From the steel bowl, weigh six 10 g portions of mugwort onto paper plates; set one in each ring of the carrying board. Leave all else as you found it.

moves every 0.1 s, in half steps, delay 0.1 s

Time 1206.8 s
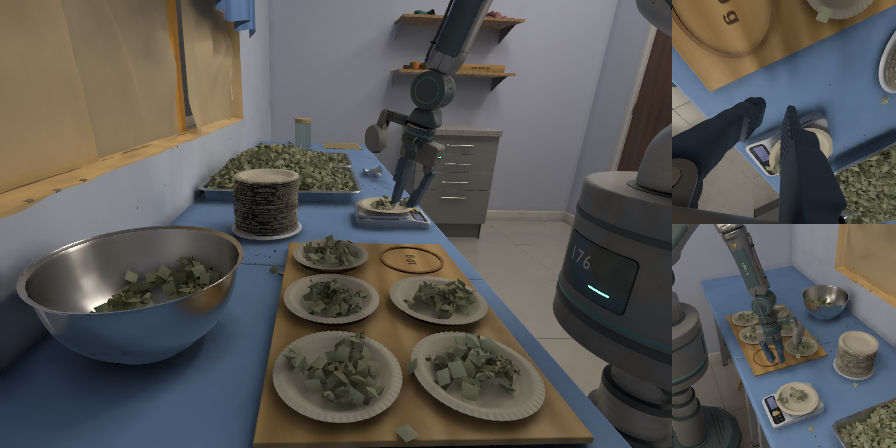C520 R537557467481597514421477557024e584409434

hold
hold
hold
hold
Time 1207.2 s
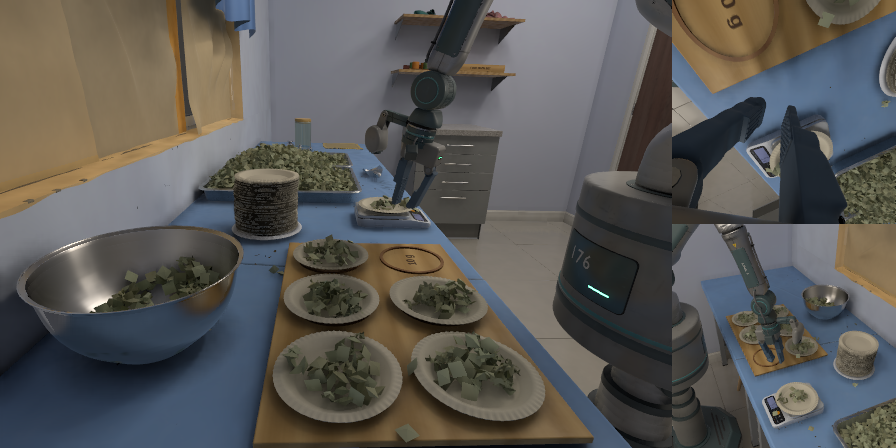C520 R537558467482597513421477557024e584410434

R500496497
hold
hold
hold
R458492483501492502500
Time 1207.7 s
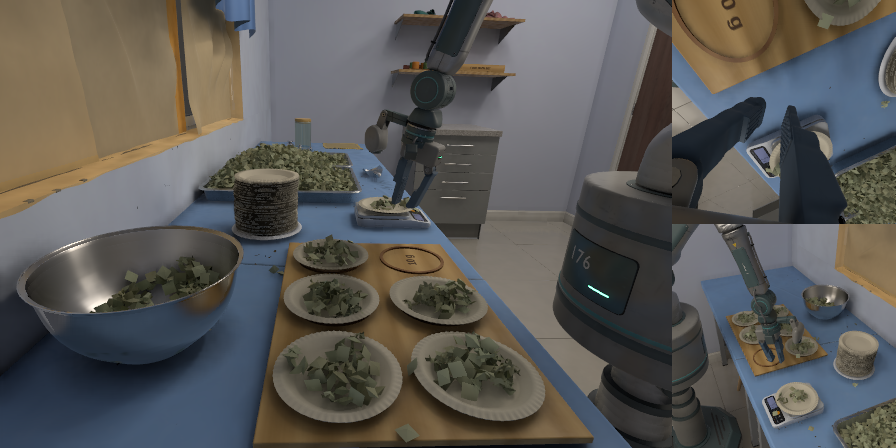C520 R537557467482597513421477557024e584409434

R414484466501484502500
R386480453501478502500
R388480449502478503500
R393480446502480503500
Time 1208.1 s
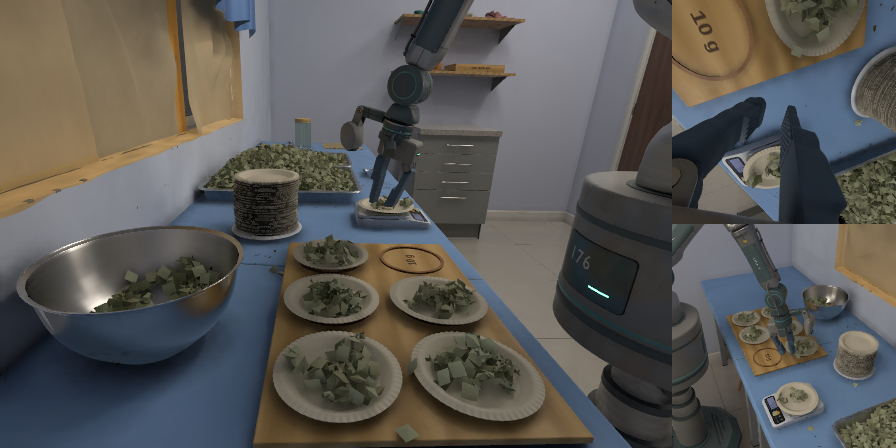C520 R521555460480597512415477548024e579411429

R395482439500480504500
R398482433500480504500
R401482429501480506500
R405482425501480506500
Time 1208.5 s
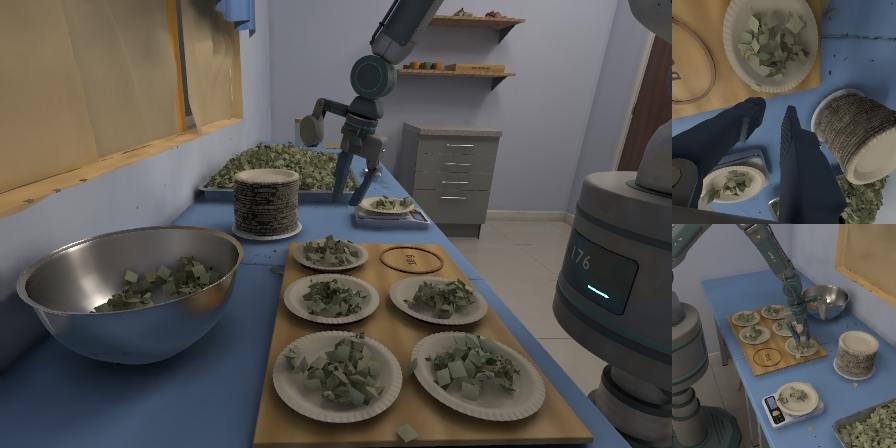C520 R500552448477597510410475536024e571415422

R408482422500480504500
R412482418501482504500
R415482413501482504500
R419482410499482504500
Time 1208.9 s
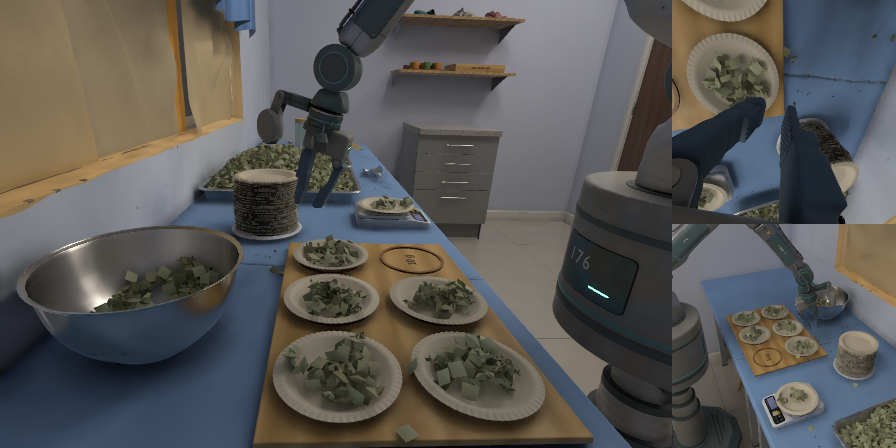C520 R481549432474596508407472523024e564419413

R422484408499482504500
R425484405499482504500
R427484401499482504500
R433482399499482504500
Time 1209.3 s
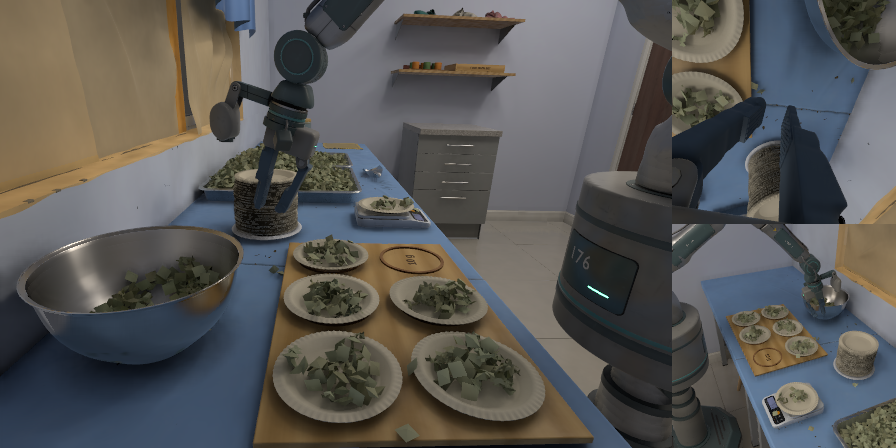C520 R465546414471596504405471512024e558424404

R438484396500482504500
R441484395501482506500
R442484393500482506500
R448484391498484504500
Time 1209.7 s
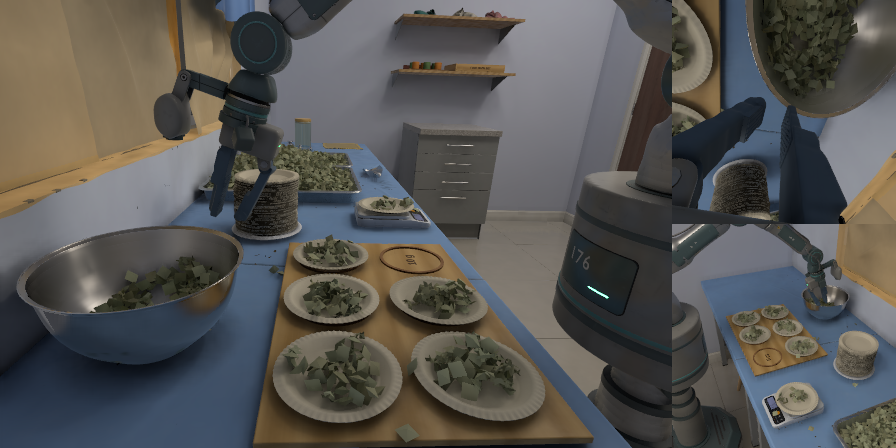C520 R452543393469595501405469500024e554430395

R451484388498484504500
R456486386498484504500
R462486393500484504500
R476490432
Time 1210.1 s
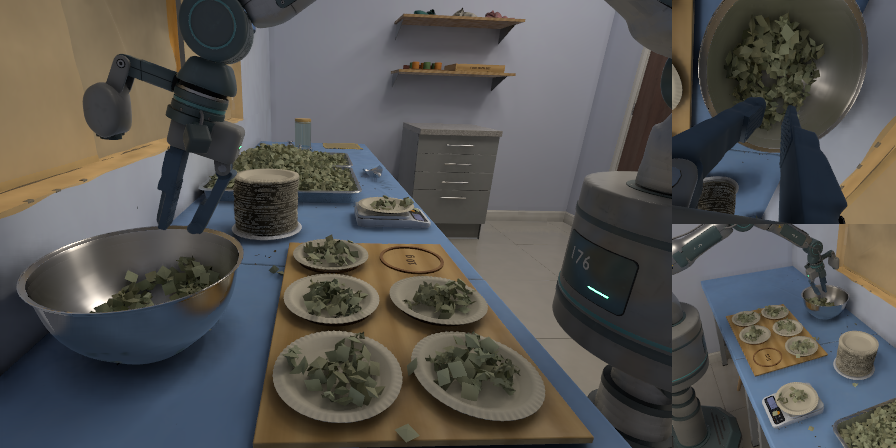C520 R443541371467594497406467490024e550437385

R491494473
hold
hold
hold
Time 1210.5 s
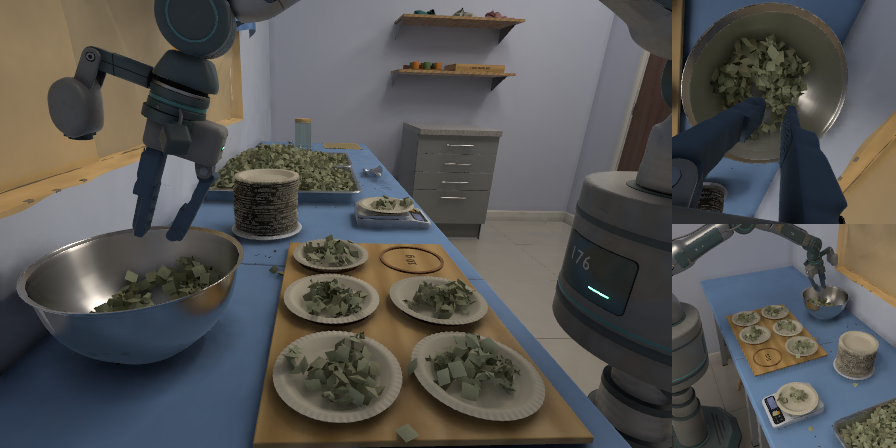C520 R440540364467594496407466487024e548441380

hold
hold
R503498504
hold
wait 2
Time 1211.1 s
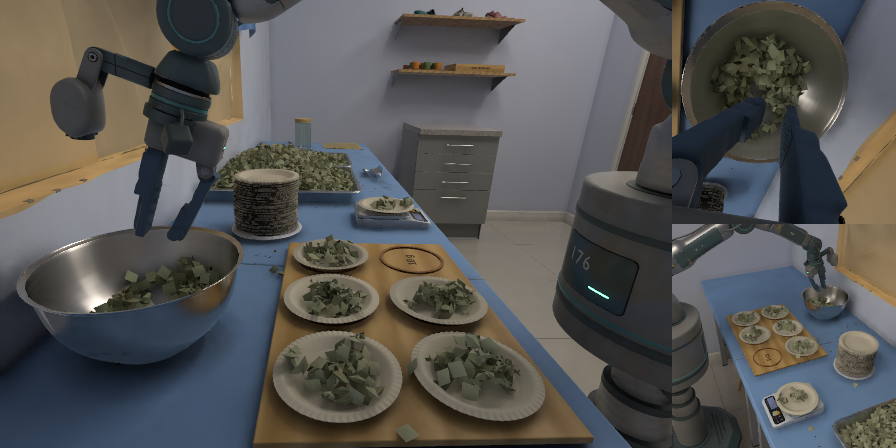C520 R440540365466594496407466487024e548441381

R492522501500512500509
R482548502500526498530
R476568499500534496500
R474566501500536498540
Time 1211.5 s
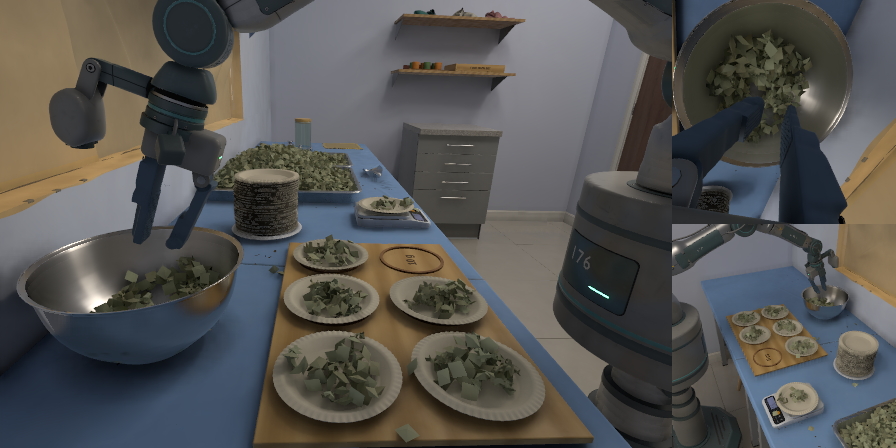C520 R439545365467594499406467495034e546446380

R476564502500536500521
R476564502500534500519
R478566501500530498500
R484566501500524500500
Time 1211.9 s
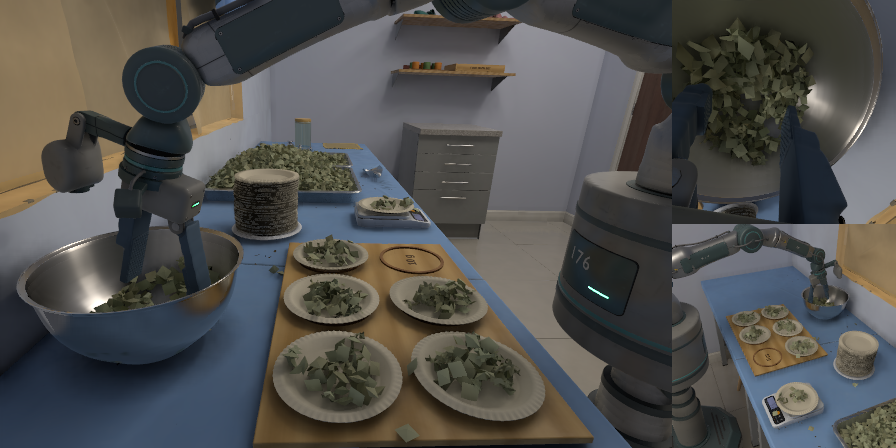C520 R433559365469595506407469518088e541464377

R499544502500514500500
R515516500
R525498500501500502500
R530498501
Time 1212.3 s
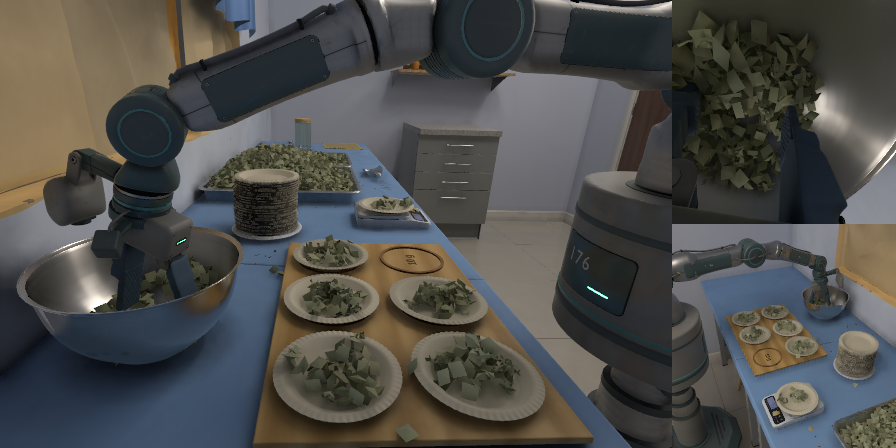C520 R431568365472595509409470529088e539477376

R521496502
R511498501500500500482
R503514503
R502530506500500500464
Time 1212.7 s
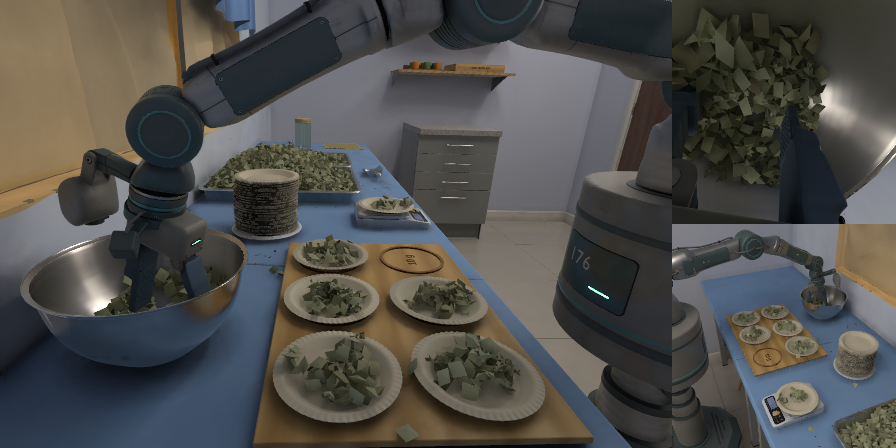C520 R435568365471595509409469528088e540469376

R501536508
R502528508501500502482
R502518508
R502504508501500502514
